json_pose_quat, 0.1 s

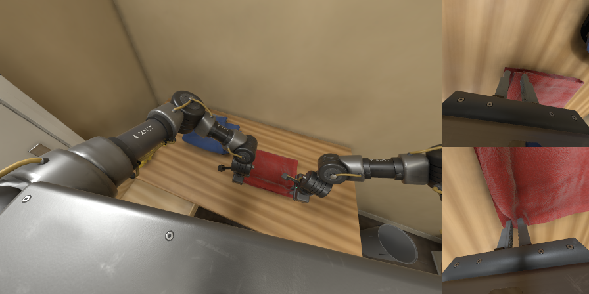R 407 -279 827, 19 -2 -98, 98 -9 19, 12. L 431 -13 827, 19 -2 -98, 98 -9 19, 23. Base. Head 12 56. Camera 120 15 1534, 55 12 -83, 21 -98 0
{"right": {"position": [0.407, -0.279, 0.827], "rotation": [0.072, 0.736, 0.670, 0.063], "gripper": 0.012}, "left": {"position": [0.431, -0.013, 0.827], "rotation": [0.071, 0.734, 0.672, 0.066], "gripper": 0.023}, "base": [0.000, 0.000, 0.000], "head": [0.209, 0.979]}

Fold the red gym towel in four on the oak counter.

{"right": {"position": [0.407, -0.279, 0.832], "rotation": [0.066, 0.737, 0.670, 0.062], "gripper": 0.029}, "left": {"position": [0.430, -0.014, 0.831], "rotation": [0.069, 0.737, 0.669, 0.061], "gripper": 0.028}, "base": [0.000, 0.000, -0.001], "head": [0.211, 0.976]}
